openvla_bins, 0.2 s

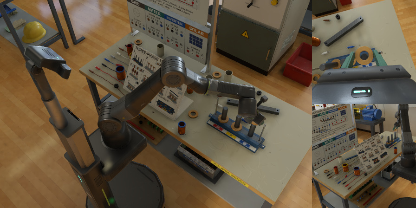R 504 74 1528, 46 24 85, 64 58 -51, 58. Base. Camera 1437, -5 -63 -77

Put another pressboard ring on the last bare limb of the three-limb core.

129 136 137 128 128 129 105 128 128 128
